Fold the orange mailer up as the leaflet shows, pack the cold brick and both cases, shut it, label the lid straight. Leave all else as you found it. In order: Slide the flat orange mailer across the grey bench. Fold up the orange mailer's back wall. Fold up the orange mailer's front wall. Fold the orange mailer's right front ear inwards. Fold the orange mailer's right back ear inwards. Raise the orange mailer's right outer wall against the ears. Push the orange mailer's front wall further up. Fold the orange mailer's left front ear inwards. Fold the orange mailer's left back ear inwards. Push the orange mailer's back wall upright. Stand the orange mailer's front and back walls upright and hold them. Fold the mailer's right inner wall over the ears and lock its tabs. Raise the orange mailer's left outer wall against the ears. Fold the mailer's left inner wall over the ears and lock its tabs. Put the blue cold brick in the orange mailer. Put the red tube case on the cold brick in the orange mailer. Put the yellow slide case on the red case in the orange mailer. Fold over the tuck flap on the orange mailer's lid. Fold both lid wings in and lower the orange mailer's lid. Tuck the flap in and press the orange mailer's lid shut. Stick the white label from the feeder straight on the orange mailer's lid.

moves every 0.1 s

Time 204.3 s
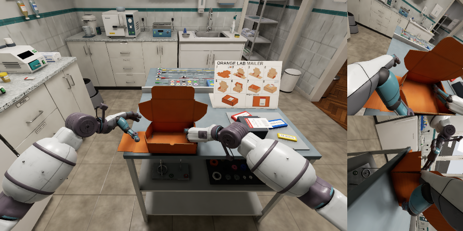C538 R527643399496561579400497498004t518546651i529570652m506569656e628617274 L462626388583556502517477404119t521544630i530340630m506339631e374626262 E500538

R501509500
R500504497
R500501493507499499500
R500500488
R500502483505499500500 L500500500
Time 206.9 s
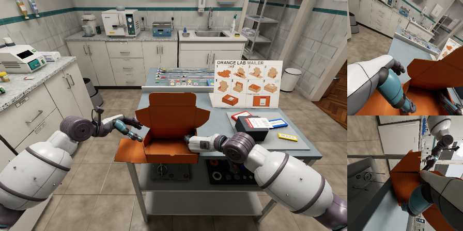C538 R527641385496557582400499497007t518543652i529571653m506571657e633618263 L459627382583556502517477404101t522501653i530379655m506378654e371625257 E500538

R499499500498502500500t501500500i500501500m500501500 L490502479501501502500t500490500i500509500m500511500
R498499499496502500500t500499500i500501500m500501500 L492503479503502505500t500490500i500510500m500511500
R498498498495501500500t500495500i500505500m500505499 L491502480506504510500t500494500i500510500m500510500
R499498498495500499500t501490500i500511501m500511498 L492503481511507517500t500495500i500510500m500505500
R499498499494500499500t502487501i500515502m500514499 L493504483515510524500t500496500i500503500m500505500
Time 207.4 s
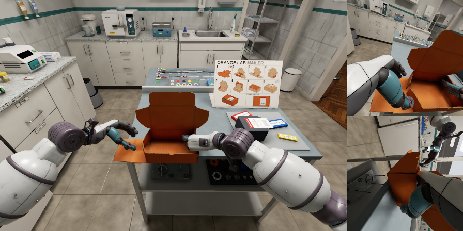C538 R526641384498563578400499498023t519536652i529580653m506579655e632618265 L454629371571571504513493401075t522489653i530395655m506393654e363621248 E500538

R498498499494501499500t502487501i501515501m500513499 L494504484518512528500t500501500i500499500m500501500
R498499499494501499500t501488501i501514501m500511500 L494505483519513530500t500495500i500503500m500503500
R498499499494501500500t501489500i500513500m500511499 L494506482520513531500t499500500i500501500m500501500
R498498499494501500500t501489500i500512500m500511500 L494506482520513531500t500499500e484483491
R498499498493501499500t501489500i500511500m500511500 L495507482520513531500t500491500i500505500m500504500e486485490
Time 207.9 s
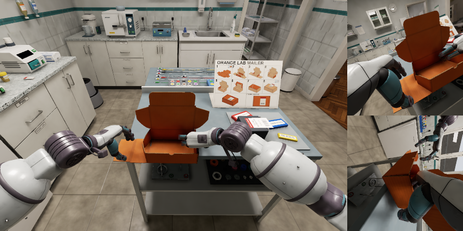C538 R525640383500571570400500500062t521518653i530602654m506598654e630617269 L449632363526594523483528406071t521487653i529396655m506395654e354612243 E500538

R498499499493501499500t500489500i500511500m500510500 L495508481520513531500t500499500i500501500m500501500
R498498500493501499500t500491500i500508500m500508500 L494509481520513531500t500498500i500502500m500502500
R498500499493500499500t500495500i500504500 L494510483519511529500t500505500i500498500m499500500
R498500499493500499500i500499500 L496511485518510524500t500503500m499500500
R499500499493501499500 L498512489515507516500m500499500
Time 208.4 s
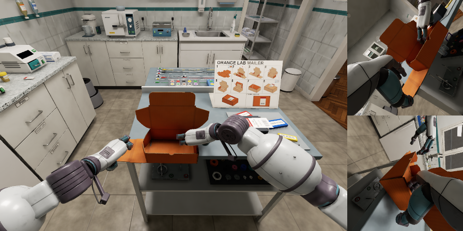C538 R524640382502580561400502501081t521507653i530610655m505608654e628615275 L445636356487583554447540426068t521486653i529397655m505397654e349609234 E500538

R499500499492501499500i500497500 L500512495512504507500m501500500
R498500499493501499500 L504513500509502498500
R498500499493500499500 L506514504507500491500e514522479
R498501499493500499500 L506515505506499488500e520528476
R498499500492501499500 L506514506507498487500e525532474
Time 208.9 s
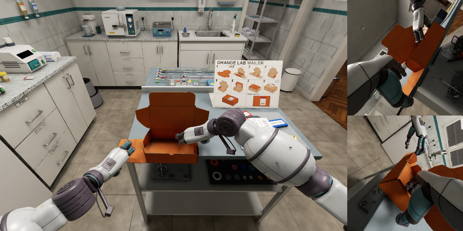C538 R523640381504587550400504502080t521507653i530608655m505608654e626613280 L447643357495575566451556433069t521486653i529397655m506397654e355618223 E500538

R498500499493501499500 L507514505507498487500e530534473
R498500499493501499500 L507514505506499487500e535536472
R499503500494501500500 L505511504505499490500e531529477
R499506500496500500500 L503506502503499495500
R500511500
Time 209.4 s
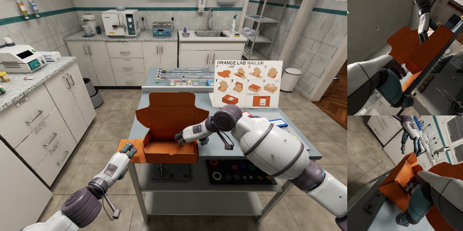C538 R523642381505591541400505502080t521507653i530608655m505608654e623612284 L450648359506569572462569438069t521486653i529397655m506397654e368633212 E500538

R500513500
R500511500
R501509500
hold
Ri503501500
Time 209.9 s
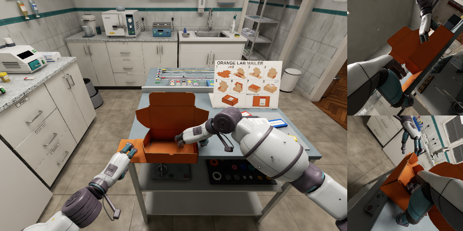C538 R522644381503591541400503502080t521507653i528607654m505608654e623614283 L450648359506569572462569438069t521486653i529397655m506397654e369633212 E500538

hold
Ri503502501
Ri503502501
Ri504502501 L499500500
hold
L499500500
hold
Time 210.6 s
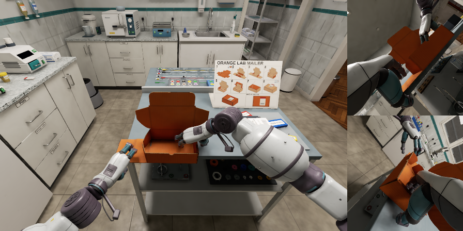C538 R523644381503591541400502502080t521507653i529607655m505608654e623614283 L450648359506569572462569438069t521486653i529397655m506397654e369633212 E500538

hold
Ri504503500 L500505516
L501509530500501500500
R500508500499500497500 L503510534
Ri504503501 L507509528
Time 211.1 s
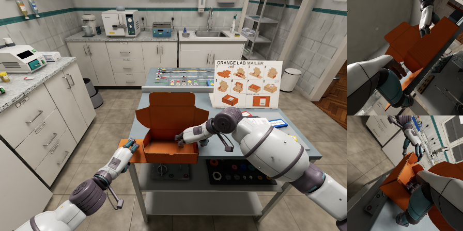C538 R523644381503591541400502503080t521507653i530608654m505608654e623614282 L451651369506569572462569438069t521486653i529397655m506397654e371635219 E500538

L514505516500501500500
L520502507
R500508500 L523500502
L522500501
Ri504503500 L514500501
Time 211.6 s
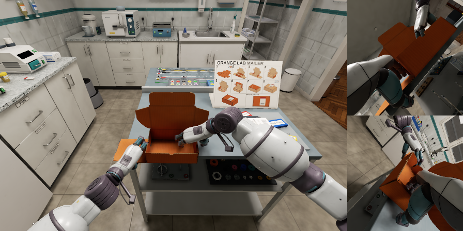C538 R523644381503591541400502503080t521507653i530608655m505608654e623613283 L461652372507569572461569439070t521487653i529397655m506397654e377640226 E500538

hold
Li501500499
hold
L500500501499500501500
L500495501496501507500
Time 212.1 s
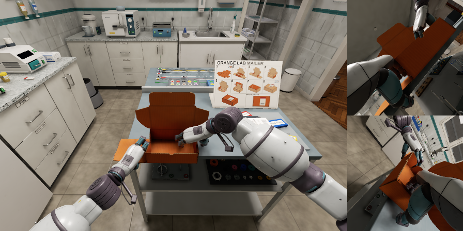C538 R523644381503591541400502503080t521507653i530608655m505608654e623613283 L462652372506569572460567438070t522487653i530398654m506397654e378640226 E500538

L499490502493501515500
L498486503491501519500e465460550
Ri503503500 L498486503490502520500t498497499i500500501e472462550
L498486503490502519500e481467545
L500486502491502517500e489473540
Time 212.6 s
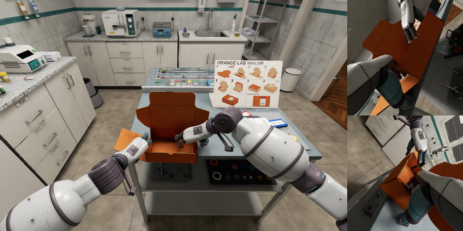C538 R523644381503591541400502503081t521507653i530609655m505608654e623614283 L460645373483577561441542431069t522487653i530398655m506397654e365624247 E500538

L501485501492503515500e493478535
L501484501493503513500t498498500e497482531
L502480502495502510500
Ri504501500 L504475502496501506500i500499500
L506476500497502499500t499498501
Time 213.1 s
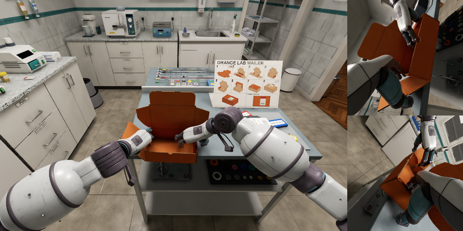C538 R523644381503591541400502503081t521507653i529609654m505608654e623613282 L461635372472578555432525430069t521487653i530398655m506397654e364616261 E500538

Ri505501500 L507477500499503492500
L509481499500506483500
L510486498501507477500t499497500
Ri504500501 L512494498500507477500
Ri504500501 L514499499500506482500
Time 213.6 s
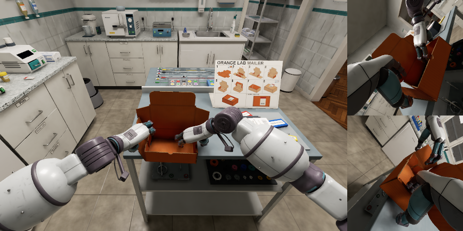C538 R523644381503591541400502503081t521507653i530609654m505608654e623614283 L468628371504582557437546437068t519486653i530397655m506397654e359613257 E500538

Ri504500501 L518503500499505489500t501498500
L518507501498504495500t502499500
L508506501499501499500
L495504498502499500500t503500500e497500493
Ri504499500 L484503493505497501500e492500480
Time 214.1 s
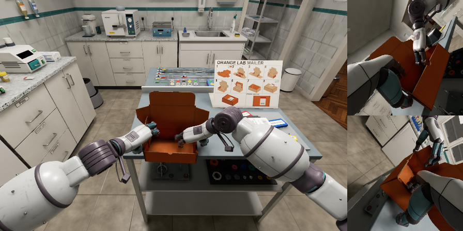C538 R523643381503591541400502503081t521507653i530609655m505608654e623613282 L471629370510581557438550440068t520486653i530397655m506397654e360615255 E500538

L476502488506496501500t503500500
L475500480505496500500t503500500
L476499473505498501500
Ri503499501 L475499471505505508500t501500500
L472500472505513515500t499501500
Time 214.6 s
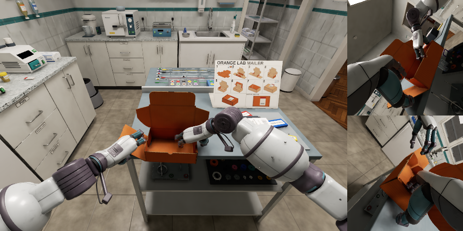C538 R523644381503591541400502503081t521507653i530609655m505608654e623614283 L457629358506576565433551446068t523486653i530397655m506397654e350609238 E500538

L470501477505519521500e458431488
Ri503498500 L469503480506523525500e465430492
L469505483505523525500t499500500e471432495
Ri502498500 L471505487504521522500e479440498
L473506489504519520500e486450498
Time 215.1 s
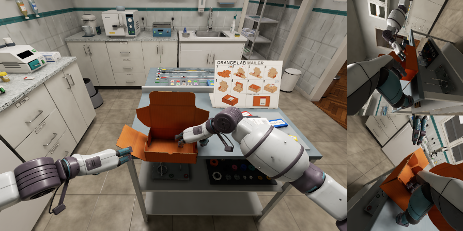C538 R522643381503591541400502503081t521507653i530609654m505608654e623614283 L442630348502570572404521482069t522487653i530397655m506397654e333575233 E500538

L474509491504516519500
L473516494503513517500
L473524497501509513500
L475531502500504507500
L481530504499501503500
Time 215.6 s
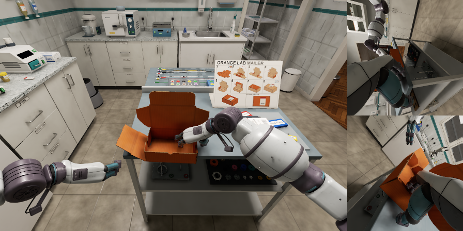C538 R522644381503591541400502503081t521507653i530609654m505608654e623614283 L430639346499567575400499500069t522487653i530397655m506397654e330562232 E500538

L490518503
hold
Ri503498501
hold
Ri503497501 L500503508500500500500
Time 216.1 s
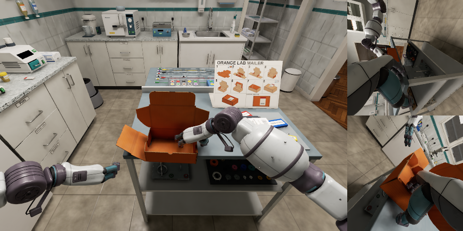C538 R522644381503591541400502503081t521507653i530609655m505608654e623614283 L427644346498567574400498500069t522487653i530397655m506397654e330563232 E500538

L500508525500502500500
L500511538500504500500
L501507541
L503500534500503499500
L507490523500505496500e507515512
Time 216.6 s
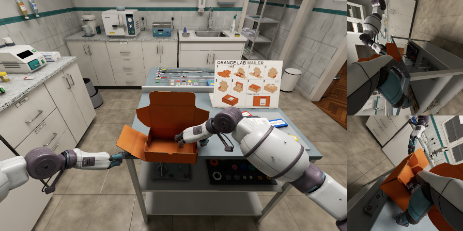C538 R522643381503591541400502503080t521507653i530608655m505608654e623613282 L428646363504567574400499506069t522487653i530397655m506397654e334572242 E500538

L510484516500507493500e506515507
L514479513499510491500e507517507
L518475514499511490500
L522471515500511490500m499500500
L524473514500510491500
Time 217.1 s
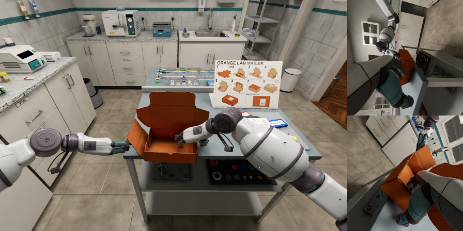C538 R522644381503591541400502503080t521507653i530608655m505608654e623614283 L438633370528565571404516524069t522487653i530397655m506397654e338581247 E500538

L527475513500508492500
L530479512500506494500e513514522
L532484512500505496500e513510524
L532489511500503497500
Ri503497500 L530492512
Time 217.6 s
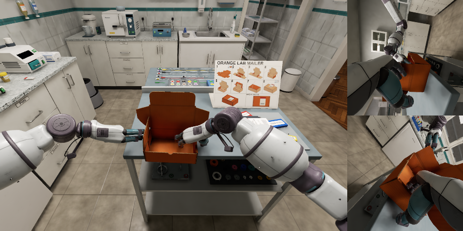C538 R522644381503591541400502503080t521507653i530608655m505608654e623614283 L455624376540562567409524532069t522487653i530397655m505398654e345589259 E500538

L526491514499499501500m500499500
L523493514500498502500
L522496512500498502500i500499500
Ri503498500 L522503509500498502500
L521507507500497502500e507500515
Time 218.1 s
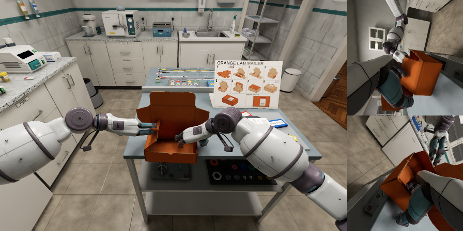C538 R522644381503591541400502503080t521507653i530608654m505608654e623614283 L467621382536564568407521530068t522487653i530400655m505397654e351590269 E500538

L515508504i500496500e504499510
L506505502
Ri503497501 Li500496499
hold
Li500497500
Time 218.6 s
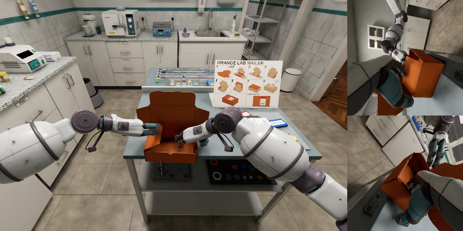C538 R523643381503591541400502503080t521507653i530608654m505608654e623614283 L469622382535564569406521528069t522487653i529397654m505397654e352589272 E500538

Lt500499500i500500501m500501500
L505508502500499501500t500495500i500505501m500504500
L510515503500498502500m500505500
Ri503497501 L511519503500497503500t500495500i501505500m500505500
L509518504500497503500t500496500i501505500m500505500
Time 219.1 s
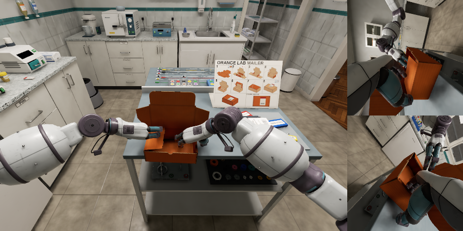C538 R522643381503591541400502503080t521507653i530608655m505608654e623614283 L472628383531564570405518525058t522481653i530402655m506402654e353591273 E500538

L507516504500497502500t500496500i500505500m500505500
L506515504500498502500t500497500i500505500m500505500
L505515505500498502500t500496500i500506500m500505500
L504515506499498503500t500496500i500506500m500505500
L502515507498497503500t500496500i500506500m500505500
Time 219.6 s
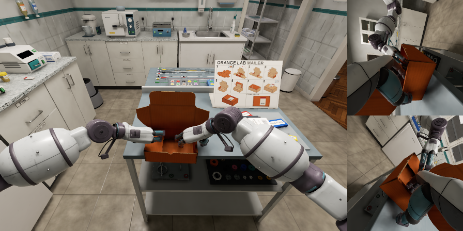C538 R522643381503591541400502503080t521507653i530608655m505608654e623614283 L475635385526566570403515522046t522477653i529410655m506411654e356593276 E500538

Ri503497500 L500513508497497503500t500501500i501500500m500505500e505497508
L500513508495497504500i500499500m500505500
L499511508494497504500m500505500
L499511506494497504500m500505500
L498508505495497504500m500505500
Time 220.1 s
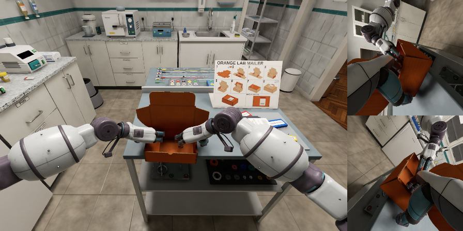C538 R522644381503591541400502503080t521507653i530608654m505608654e623614283 L474642388518574565402511515044t521478653i529409655m506419654e359592281 E500538

L498507504496497504500m500505500
L498506504496497504500m500505500
L498504503496497503500t500490499i500507499m500502499
L497504502497498503500t501478496i500514497m501505497
L497504501t502469492i500519495m501508496
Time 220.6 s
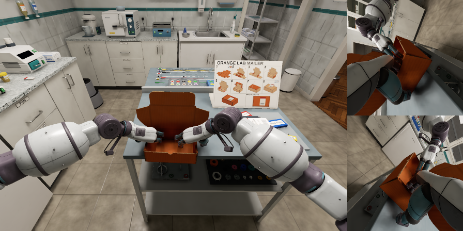C538 R522644381503591541400502503080t521507653i530608654m505608654e623614283 L472644389511578561401506510024t522465652i529418653m506423653e361591284 E500538

L497503501499499501500
L498501500t502482495i500512497m500509498
L499501500t503480494i500513496m500510497
L498501500m500510497
L497501501500501499500t503477493i500516496m500512497
